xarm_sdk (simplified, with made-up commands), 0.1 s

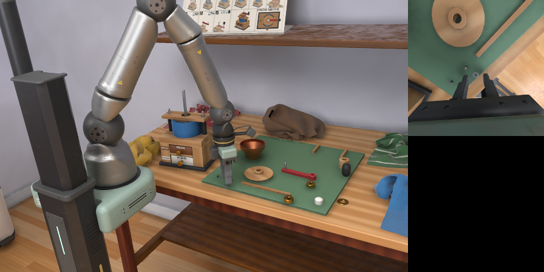R 266 -264 40, 1 0 -100, -69 -72 0, 32. Base. Camera -669 -827 649, 76 52 -39, 53 -84 -8
arm.set_servo_cartesian([266.3, -264.0, 40.1, -179.8, -0.4, -43.9])
arm.set_gripper_position(248)
base.move(0.0, 0.0, 0.0)

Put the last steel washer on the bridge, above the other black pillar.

arm.set_servo_cartesian([267.6, -263.8, 23.7, -179.7, -0.4, -43.9])
